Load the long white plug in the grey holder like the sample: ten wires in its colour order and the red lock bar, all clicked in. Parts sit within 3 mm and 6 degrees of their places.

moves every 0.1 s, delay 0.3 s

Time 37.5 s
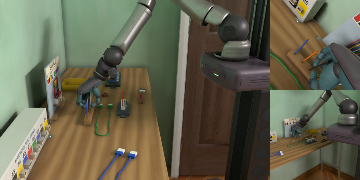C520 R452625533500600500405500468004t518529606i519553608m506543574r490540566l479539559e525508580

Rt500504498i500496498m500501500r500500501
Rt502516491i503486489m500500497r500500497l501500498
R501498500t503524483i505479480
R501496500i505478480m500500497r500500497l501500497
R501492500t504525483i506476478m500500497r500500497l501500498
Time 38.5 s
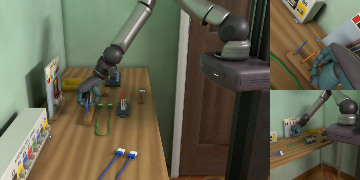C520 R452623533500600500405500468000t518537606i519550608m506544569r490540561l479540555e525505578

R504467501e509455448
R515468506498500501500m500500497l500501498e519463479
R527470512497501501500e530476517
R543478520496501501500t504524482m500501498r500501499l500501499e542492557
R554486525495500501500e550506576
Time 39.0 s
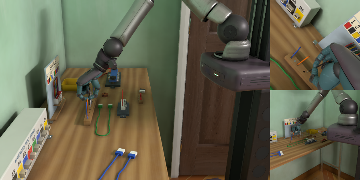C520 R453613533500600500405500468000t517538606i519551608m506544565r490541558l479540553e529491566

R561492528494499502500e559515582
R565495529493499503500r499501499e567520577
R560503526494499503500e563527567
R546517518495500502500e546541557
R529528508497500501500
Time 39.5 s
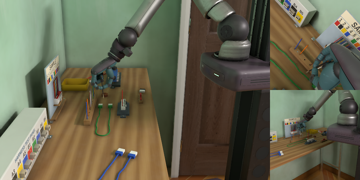C520 R473606543498600493405496468000t517538606i519551608m506545562r490542556l478542551e549492594

R514529498
R506522494
hold
hold
hold
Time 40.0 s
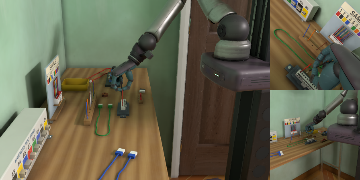C520 R485615546496599489405493468000t517538606i519551608m506545562r490542556l478542551e560509612

R501500499
hold
hold
R501500499502500501500
R501501499504500502500
R501501498505500503500
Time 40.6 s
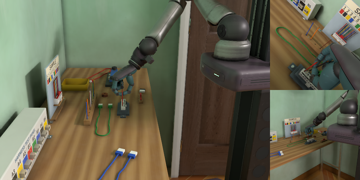C520 R486616545496599489405493468000t517538606i519551608m506545562r490542556l478542551e560511612

R501501499505500503500
R501502499
R501504499t504523483i507475474
R501505499501500501500
R501506500
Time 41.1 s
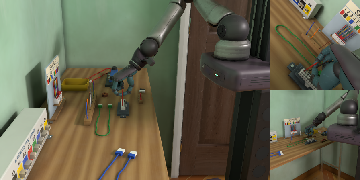C520 R486617545493600494406492468000t517538606i519551608m506545562r490542556l478542551e560514613

hold
R501503500
hold
hold
hold
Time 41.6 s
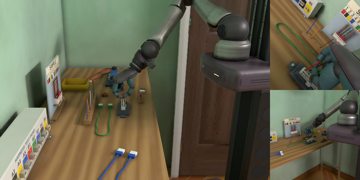C520 R486619545493600495406491468000t517538606i519550608m506545562r490542556l478542551e560517615

R501503500
R501507500e500511504
R501509500e500514505
R500509499e499515504
R500509499
R501509499
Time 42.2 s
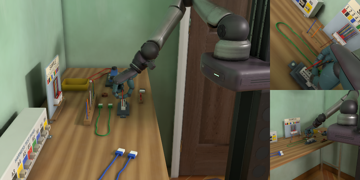C520 R486621545493600495406491468000t517538606i519550608m506545562r490542556l478542551e559520615

R501508500
R501509500t503523484i507475473
hold
R501508500
Rt504525483i506476479
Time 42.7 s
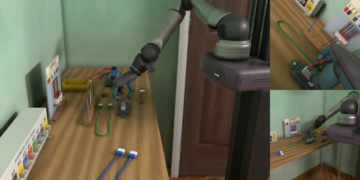C520 R485622545492600495406491468000t518537605i519551607m506545562r490542556l478542551e559523616

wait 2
R501504500t502513493i503486491
R501502500t500500499i500499500
Rt500498500i500502500
R500500500t500499500i500501500
R500492503t500498500i500503500
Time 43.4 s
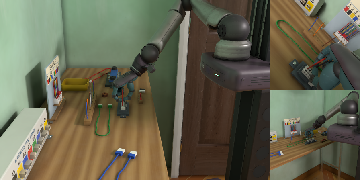C520 R486623545493600495406491468000t518537604i519551607m506545562r490542556l478542551e559523616

R499482505t500495502i499504500
R499467505t499487501i498516500m500499505r500500503l500499501e507459489
R498457505t500491503i498513500m500498507r500499504l501498505e508444480
R489457514501500499500t500496501i499509501m500499508r500498507l500499504e504433469
R478464525501500498500m500500507r500499504l500499503
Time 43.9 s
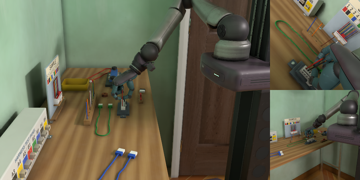C520 R485617547493600495406491468010t517528606i518562607m506544565r490542557l478541552e560517615

R466477538501500498500m500500505r500501503l500500502
R458488546501500498500r500500502
R454495551502501498500l501500502
R452497553502501498500m500500501r500500502
R452497553503501498500r500500502l501500502
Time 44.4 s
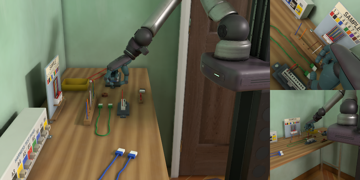C520 R474607559496600496406495468013t517527607i517567608m506543574r490541563l478540557e557492598

R453500553503500498500
R458510548503500498500r500499501
R465523541502500498500l500499501
R478536527
R489543515
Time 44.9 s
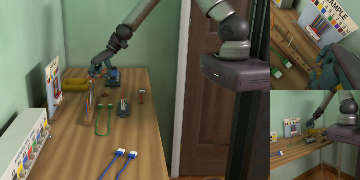C520 R457607578498600499405498468013t517527607i517567608m506543574r490541566l479540559e539489581

R497539506
R500530502
R501518499
R501509499
hold
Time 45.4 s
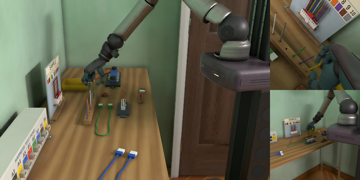C520 R451622585500600499405500468013t517527607i517567608m506543574r490540566l478539560e532503585

hold
hold
Rt500505500i500495500
R500500499
Ri500495500
Ri501495500
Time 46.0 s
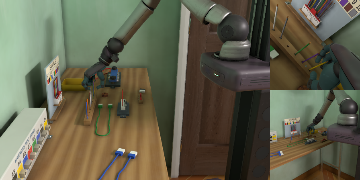C520 R451624585500600500405500468010t517529607i517565608m506543574r490540566l478539560e531505587

Rt500501500i501495500
Rt500502500i501495500
Rt500503500i500495500
Rt500504500i500495500
Ri500495500
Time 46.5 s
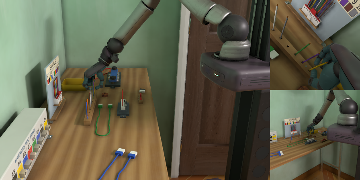C520 R451624585500600500405500468003t517533607i519558608m506543574r490540566l478539560e531505587

Rt500503499i501496499
Rt500503499
Rt500499499i500499499
Rt501508495i502490494m500500498r500500499l501501499
Rt503518488i504482486m500500497r500500497l501500497
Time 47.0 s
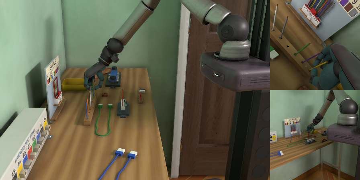C520 R451624585500600500405500468000t517537606i519552608m506543574r490540566l478539560e531505587

Rt504525481i506477480m500500497
Rm500500497r500500497l501500497
R501498500t504524483i506478481m500500497r500500497l501501497
R501495500t503521486i505481484m500500497
R501492500t503517490i504484488m500500497r500500497l500500498e497493491
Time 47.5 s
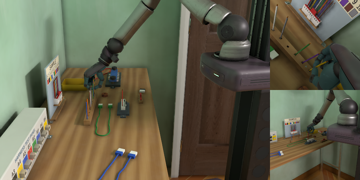C520 R450624585500600500405499468000t518538606i519551607m507543571r490540563l479539557e531505587

R502489499t502512493i503487491m500500497r500501497l500500498e498491490
R502487499m500500497l500500498e499489490
R502485499i503488491m500500497r500501497l500501498e501489491
R501477500e503484489
R501467500m500501498r500501498l500501499e506477484
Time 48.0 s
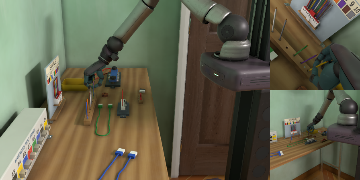C520 R451622585499600500405499468000t517538606i519551608m507544566r490541559l479540553e531502584

R508462492e513471485
R521464478499500500500e522466489
R536473465498500501500m500501499r499501499l500501499e531466499
R546483455497500502500
R552491450497500502500t502514492i503487490r500501499
